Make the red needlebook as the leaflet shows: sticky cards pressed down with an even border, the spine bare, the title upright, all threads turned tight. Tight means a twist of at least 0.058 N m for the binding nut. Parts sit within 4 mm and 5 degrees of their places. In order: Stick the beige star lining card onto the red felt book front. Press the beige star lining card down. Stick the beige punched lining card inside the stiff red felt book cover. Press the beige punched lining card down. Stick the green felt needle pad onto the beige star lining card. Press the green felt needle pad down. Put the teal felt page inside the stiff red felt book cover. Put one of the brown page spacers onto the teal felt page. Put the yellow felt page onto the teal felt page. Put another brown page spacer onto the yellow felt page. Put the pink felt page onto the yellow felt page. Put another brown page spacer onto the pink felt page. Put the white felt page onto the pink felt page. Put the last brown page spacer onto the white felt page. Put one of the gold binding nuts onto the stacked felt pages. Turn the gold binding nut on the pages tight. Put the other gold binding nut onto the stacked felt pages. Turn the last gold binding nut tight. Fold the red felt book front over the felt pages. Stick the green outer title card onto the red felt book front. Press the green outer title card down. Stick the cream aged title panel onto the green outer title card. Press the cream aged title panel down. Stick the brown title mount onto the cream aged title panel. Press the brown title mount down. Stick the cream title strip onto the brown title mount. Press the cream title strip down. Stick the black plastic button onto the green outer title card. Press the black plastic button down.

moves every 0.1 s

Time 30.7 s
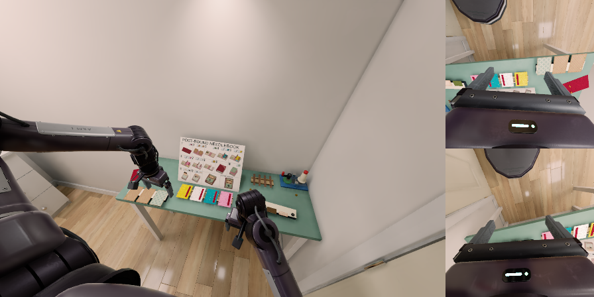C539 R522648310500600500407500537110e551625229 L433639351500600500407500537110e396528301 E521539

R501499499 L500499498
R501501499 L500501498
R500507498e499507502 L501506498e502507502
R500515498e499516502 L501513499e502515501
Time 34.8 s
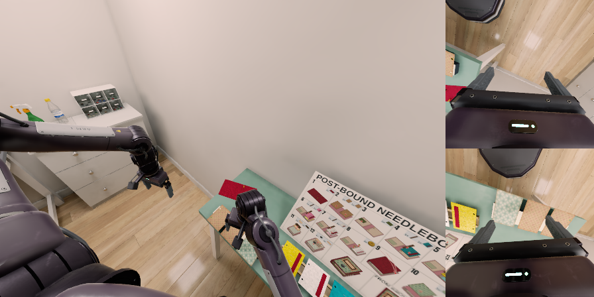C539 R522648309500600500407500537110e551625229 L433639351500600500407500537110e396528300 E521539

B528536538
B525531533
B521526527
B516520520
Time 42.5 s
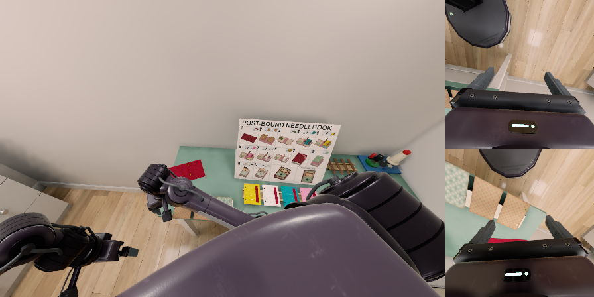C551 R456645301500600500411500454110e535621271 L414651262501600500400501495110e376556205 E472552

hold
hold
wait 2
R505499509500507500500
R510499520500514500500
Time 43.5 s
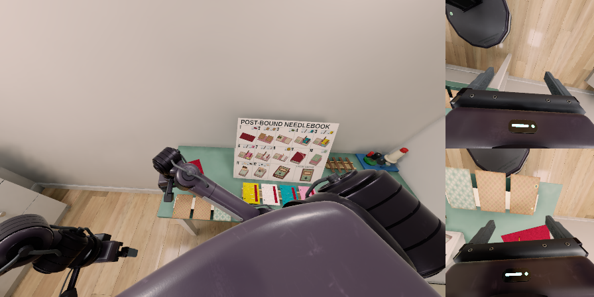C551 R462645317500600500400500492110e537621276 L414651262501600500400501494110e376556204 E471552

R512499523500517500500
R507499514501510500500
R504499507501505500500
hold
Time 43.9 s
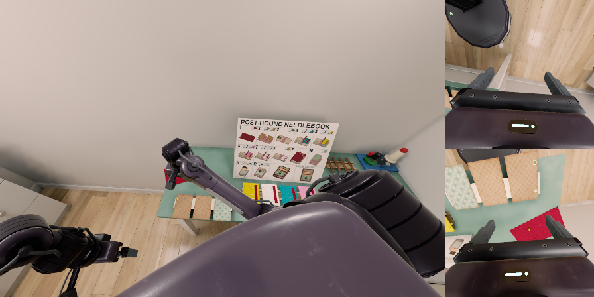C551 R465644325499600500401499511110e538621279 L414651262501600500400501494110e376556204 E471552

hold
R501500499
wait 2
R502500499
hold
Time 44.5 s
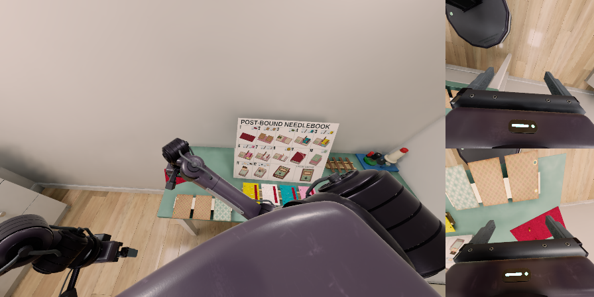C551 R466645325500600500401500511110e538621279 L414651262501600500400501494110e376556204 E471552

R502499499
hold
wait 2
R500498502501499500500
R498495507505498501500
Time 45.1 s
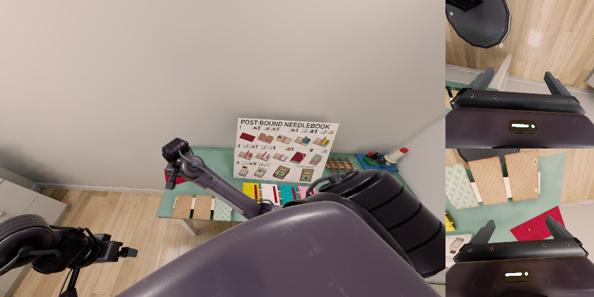C551 R465644326500600502400499510110e538621279 L414651262501600500400501494110e376556204 E471552

R495490514511496502500
R492484520516493502500
R488478525520491503500
R484474527523488505500e509492528
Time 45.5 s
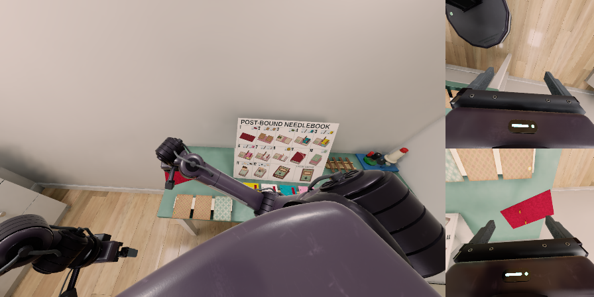C551 R461636335494596528400495497110e541619289 L414651262501600500400501494110e376556204 E471552

R480470525526484506500e512490530 Le499497503
R477467520528481506500e516485536
R477467513527478505500
R479472505525475504500
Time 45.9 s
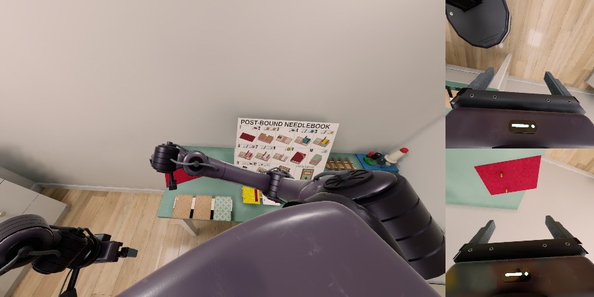C551 R451624343477579557405495469110e549612304 L414651262501600500400501494110e376555205 E471552

R484480496523473502500
R492491489519471499500e527466537
R503505483513471496500e529463532
R517519480508472492500e533461526
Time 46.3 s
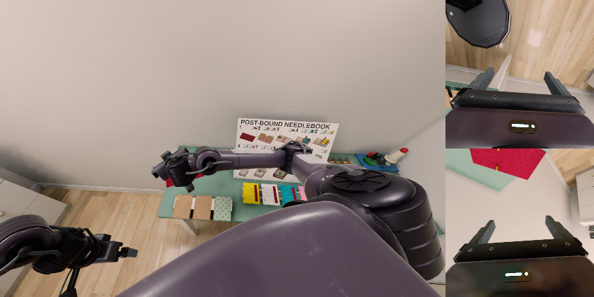C551 R448622337449562560431513429110e561597321 L414651262501600500400501494110e376555204 E471552

R533530480503475488500e534459521
R549537482497479484500e535458516
R564540484493483481500e535458508
R575539485490488479500e535460503
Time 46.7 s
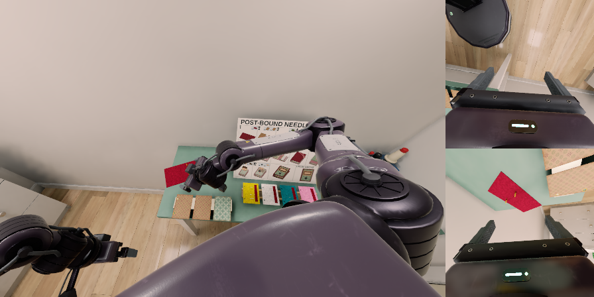C551 R472638330452578541460522411110e578577328 L414651262501600500400501494110e376555204 E471552

R582535484487494479500e533463498
R584528483486498479500e531467494
R582521481485501480500e528473490
R576514478485504482500e524478488
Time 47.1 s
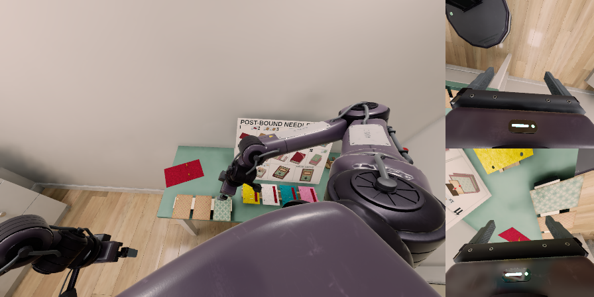C551 R508649322477595520467512406110e592562325 L413651262501600500400501494110e375555204 E471552

R568508477486506484500e521481488
R557503477488506486500e517485490
R546500479490506489500e514489490
R534499482492505492500e509492492
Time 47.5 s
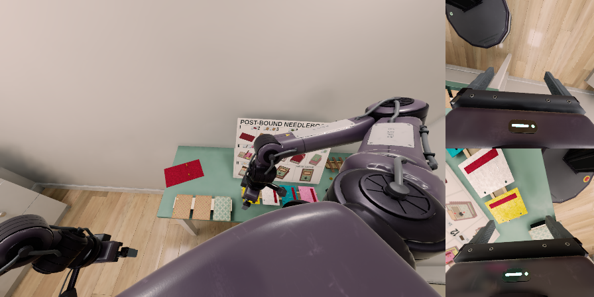C551 R531650312496600504460502409110e602555318 L413651262501600500400501494110e375555204 E471552

R522499487494504494500
R512499493
R504500497499500499500
hold
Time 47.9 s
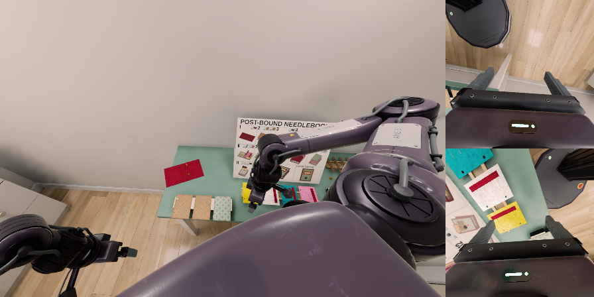C551 R535650309500600500458500409110e604554316 L413650262501600500400501494110e375555204 E471552

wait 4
R500499499
hold
hold
L502499500500501500500
L510499505500507500500
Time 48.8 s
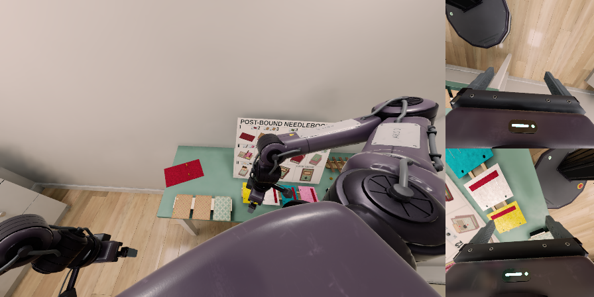C551 R535650309500600500458500409110e603554317 L414650262501600500400501495110e375555205 E471552

L520500512500515500500
L531500519500522501500
L540500525500528501500e503504558
L546500528500532500500e510494570
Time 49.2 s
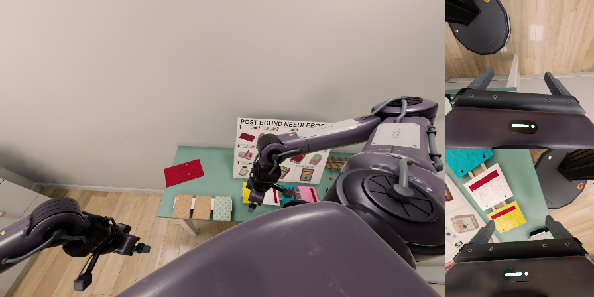C551 R535650309500600500458500409110e603554317 L427651270500600500404500527110e376558223 E471552

L547499528500533500500e518489572
L547499528500533500500e524493566
R500499499 L547500528500534500500e532490564
L547500528500534500500e537492558
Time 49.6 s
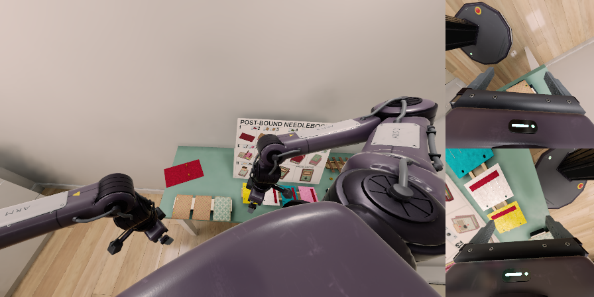C551 R535650309500600500458500409110e603554317 L447651282500600499430500571110e387554253 E471552

L547499529501533500500e539497549
L547499529501533499500e541497542
L546500528500533499500
L541500524500530500500
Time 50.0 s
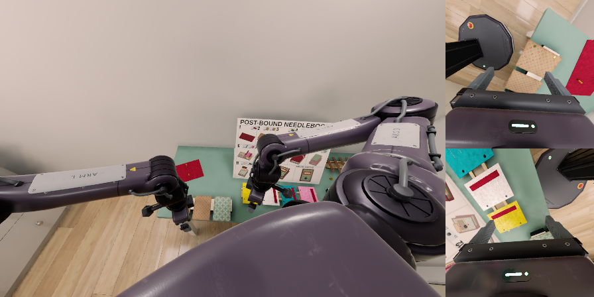C552 R535650309500600500458500409110e603554316 L468651296499600499475501597110e406552273 E471552

L535500520501525500500
L525499515501518499500
L515499509501511499500
L506499503501505500500
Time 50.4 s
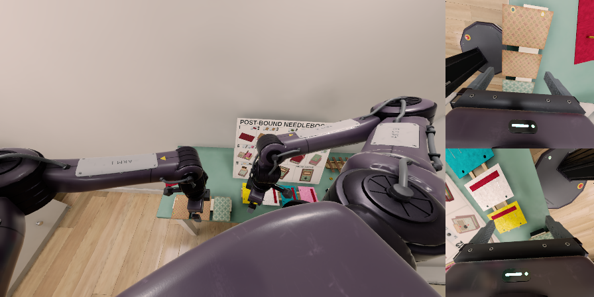C552 R535650309500600500458500409110e602554316 L480651303500600500504500600110e417552280 E471552

hold
L500500499
L500500499
hold
hold
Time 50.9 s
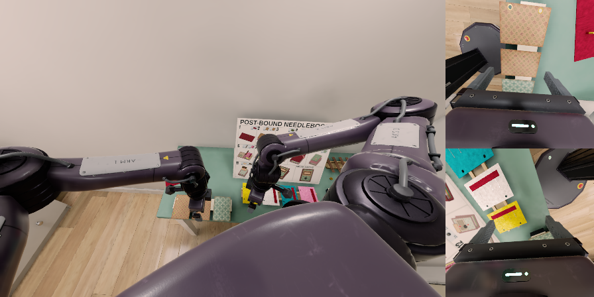C552 R535650309500600500458500409110e603554316 L481651303499600500505500600110e418552280 E471552

L498499498
hold
hold
L499500499
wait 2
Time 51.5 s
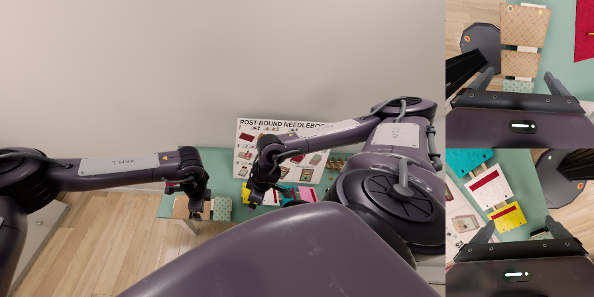C552 R535650309500600500458500409110e603554316 L480651303499600500505500600110e418552280 E471552

hold
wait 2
L499510498
L499520499500501499500
L499521499
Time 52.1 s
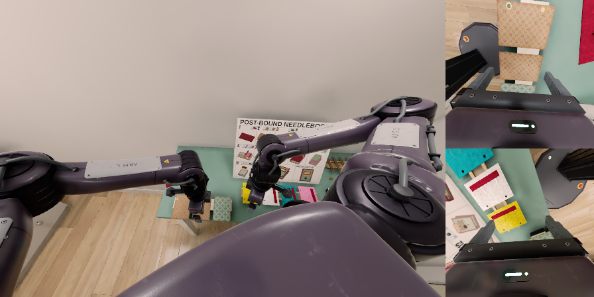C552 R535650309500600500458500409110e603554317 L480657303500600500506500600110e418554280 E471552

L499518499
L499514499500500500500
L500510499
hold
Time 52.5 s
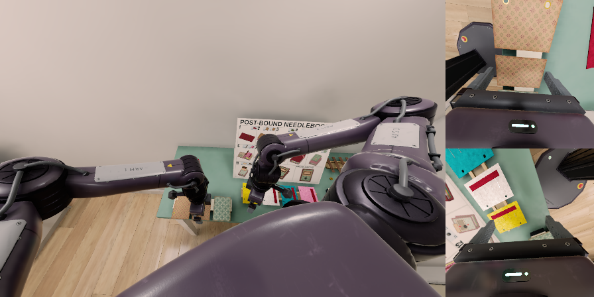C552 R535650309500600500458500409110e603554316 L480663303500600500506500600110e419559280 E471552

hold
L499499499500500500487
hold
hold
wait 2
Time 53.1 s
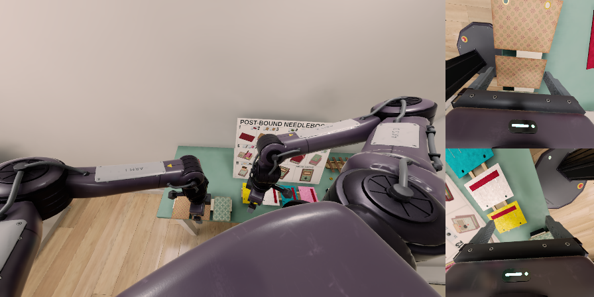C552 R535650309500600500458500409110e603554316 L480663303500600500506500600101e419559280 E471552

L500500498
hold
L500500498500500500495
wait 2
L500487499e499490501
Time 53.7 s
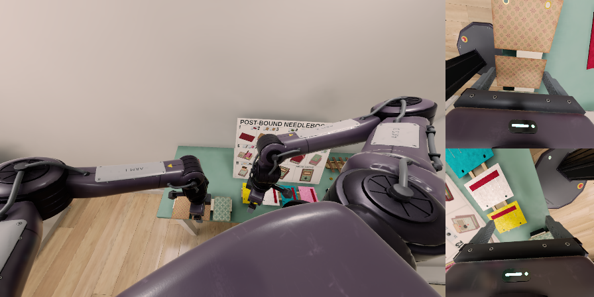C552 R535650309500600500458500409110e603554316 L480663303500600499506501600101e419559280 E471552

L497476501500499500500e495482500
L485475513500496500500
L473481525500493500500
L464489534500490500500
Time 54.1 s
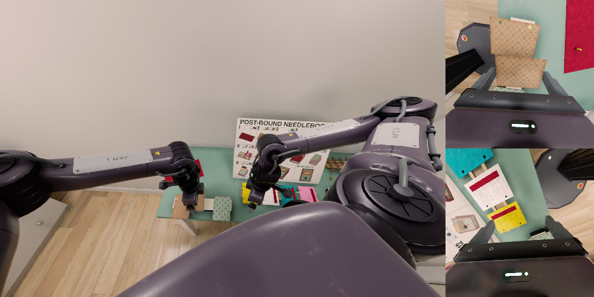C551 R535650309500600500458500409110e602554317 L472653311500600500498500600101e415552279 E471552

L460496539500489500500
L458499540501489500500
L458500540501488500500
L458500540501488500500e506499505
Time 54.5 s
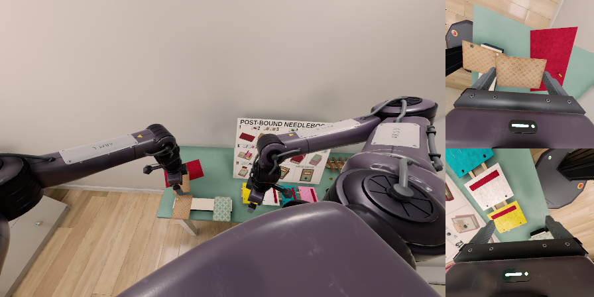C552 R535650309500600500458500409110e603554316 L453653330501600499480501598101e412551277 E471552

L460500539501489500500
L464504535501490501500
L471510527500492501500
L483514515
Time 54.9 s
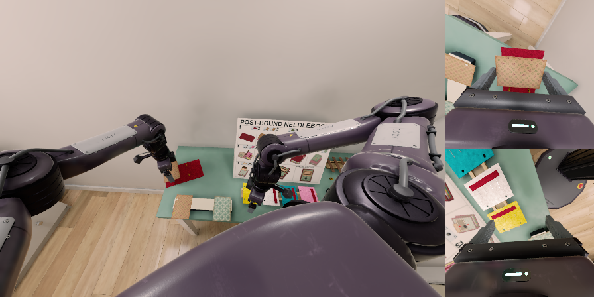C552 R535650309500600500458500409110e603554316 L439656344500600499467501594101e418554280 E471552

L494514504501499500500
L499509497
L500502497
hold
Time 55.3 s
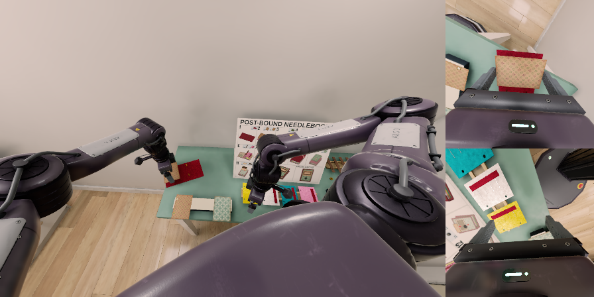C552 R535650309500600500458500409110e603554316 L439659345500600500467500594101e420557280 E471552

hold
hold
hold
L504496500
L508494501
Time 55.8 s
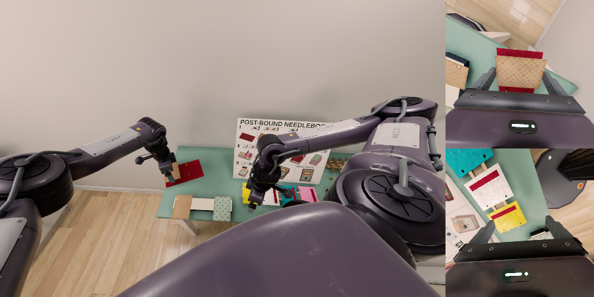C552 R535650309500600500458500409110e603554316 L440659345500600500467500594101e421557280 E471552

L510497502
L509502502500499500500
L505503500
hold
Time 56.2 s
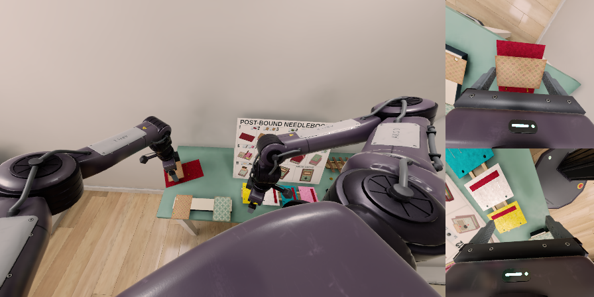C552 R535650309500600500458500409110e603554316 L443659346500600500466500594101e424557282 E471552

hold
hold
hold
L493508495500501500500
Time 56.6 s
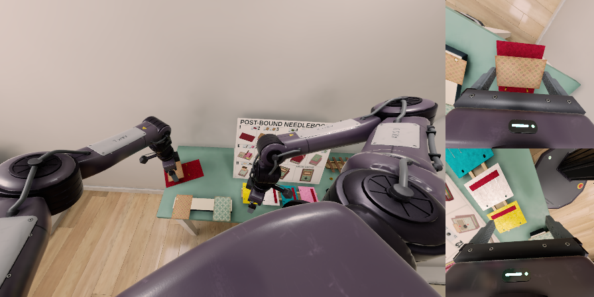C552 R535650309500600500458500409110e603554316 L443660346500600500466500594101e424557282 E471552

L488516492
L490515493501501500500
L494510495
L497507497
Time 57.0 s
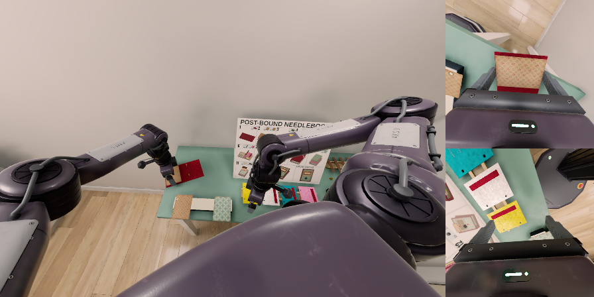C552 R535650309500600500458500409110e603554316 L439666344500600500467500595101e422561280 E471552

L499505498500500500510
L500502498500500500507
L500500498
hold
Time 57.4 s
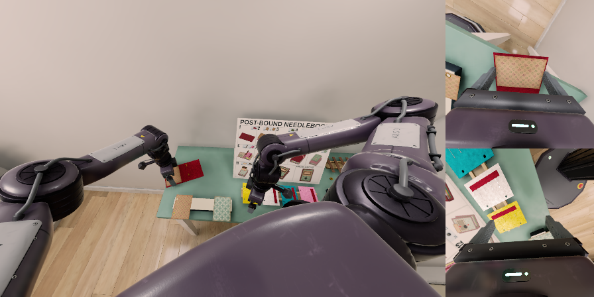C552 R535650309500600500458500409110e603554316 L439667344500600500467500595101e422562280 E471552

hold
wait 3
L500498498
L500497499500500500462
L499497499
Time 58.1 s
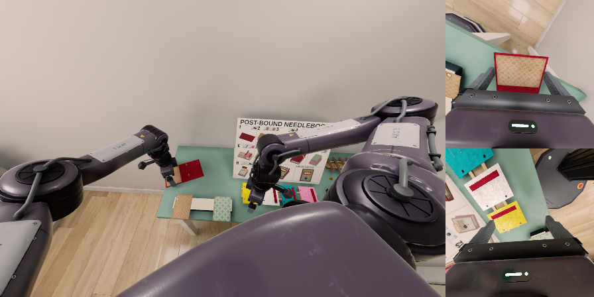C552 R535650309500600500458500409110e603554316 L439667344500600500467500594108e422562280 E471552

hold
hold
hold
hold
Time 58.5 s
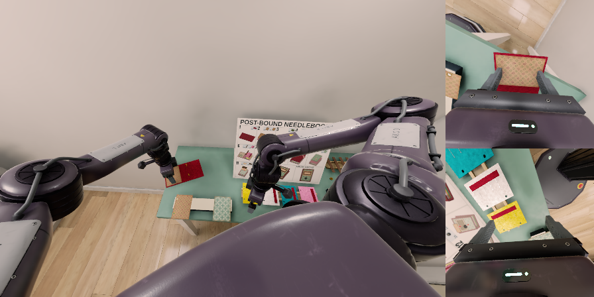C552 R535650309500600500458500409110e603554316 L439667344500600500467500594070e422561280 E471552

hold
L500501498
L500503498
L500503498
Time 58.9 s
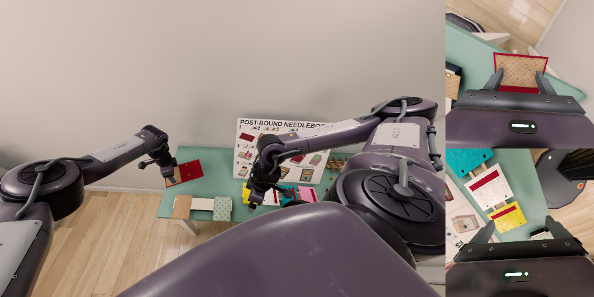C552 R535650309500600500458500409110e603554316 L439667344500600500467500594070e422562280 E471552

L500503498
hold
hold
hold
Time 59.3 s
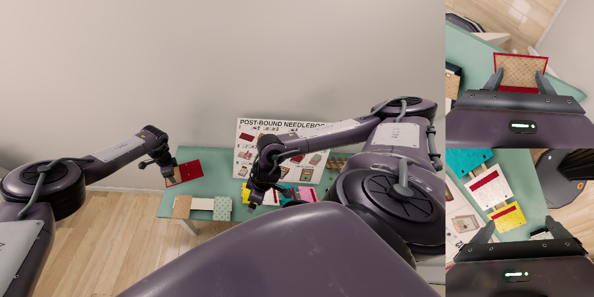C551 R535650309500600500458500409110e603554317 L439667345500600500467500594070e423562281 E471552

R488500498500499500500 L500501498
R475500497500497500500 L500497498
R462499497500495499500 L500486498
R452499496500494499500 L498474497
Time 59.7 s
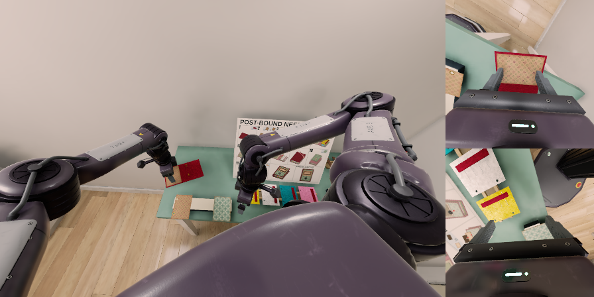C552 R522650308501600500463500407110e591557326 L439663344500600500467500595070e421560280 E471552

R446499495500493500500e435503533 L494466488
R445500494500492501500e430491527 L489464476e469473486
R444500494500492500500e430489519 L482473462e459476477
R444499495500492500500e435494510 L477487450
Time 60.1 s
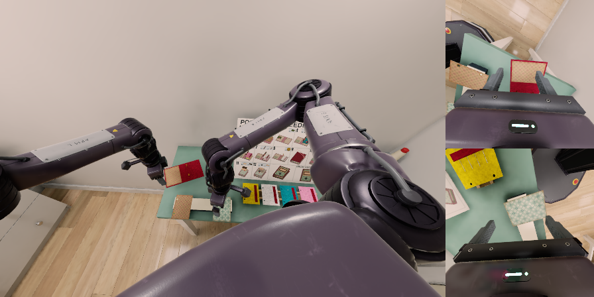C552 R498651307501600500474500403110e561555338 L433651332500600501467499594070e407550273 E471552

R443499495500492501500e437490503 L475493446
R444500495500492501500e440492497 L476493446
R445500496500492500500e446499493 L476493446
R447500495500492500500e450502489 L476493447
